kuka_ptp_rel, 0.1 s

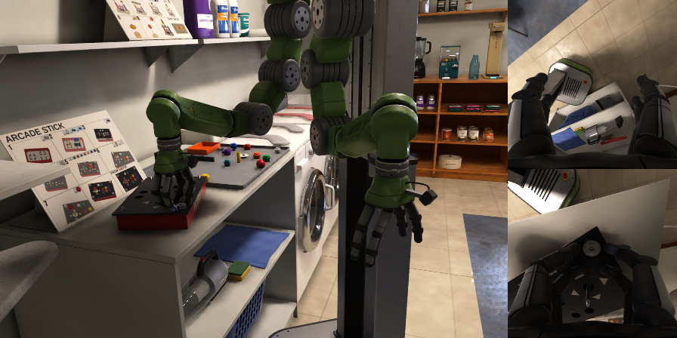R joints -31 16 20 75 123 144 111, 482 47 71, -1 -1 -100, 73 69 -1, 34, tips 19 -25 147, 18 25 146, -18 19 145, -18 -19 145. L joints 89 -40 46 107 118 151 -128, 86 440 75, 0 0 -100, 92 39 0, 126, tips 18 74 147, 18 -74 147, -18 -74 147, -18 74 147. Torso joints 803. Base. Camera 498 1123 477, -20 -93 -29, -97 23 -5

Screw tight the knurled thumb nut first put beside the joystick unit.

R: PTP_REL {A1 -0.23, A2 0.00, A3 1.00, A4 -1.50, A5 1.07, A6 -1.29, A7 -11.07}
R: GRIP(32.8)
